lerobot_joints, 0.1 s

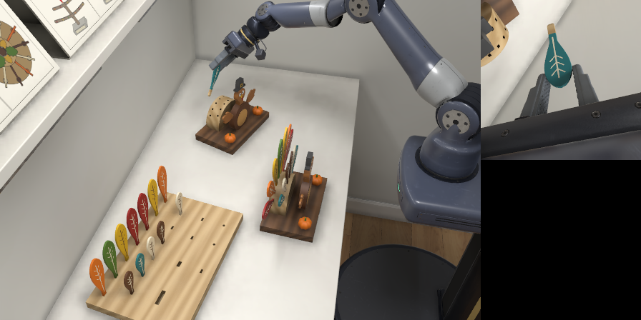R joints 27 62 48 52 50 -27, 755 -204 259, 67 34 -66, 22 76 61, 33. Torso joints 577. Base. Camera 377 1083 1096, 17 -72 -68, -97 -23 0
{"j1.pos": 27.2, "j2.pos": 61.9, "j3.pos": 48.2, "j4.pos": 52.5, "j5.pos": 50.1, "j6.pos": -27.5, "grip.pos": 30, "t1.pos": 577.2, "forward.pos": 0.0, "left.pos": 0.0, "turn_left.pos": 0.0}

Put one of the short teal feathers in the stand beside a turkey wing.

{"j1.pos": 32.3, "j2.pos": 66.9, "j3.pos": 43.1, "j4.pos": 55.6, "j5.pos": 54.8, "j6.pos": -30.0, "grip.pos": 19, "t1.pos": 577.2, "forward.pos": 0.0, "left.pos": -0.2, "turn_left.pos": 0.0}
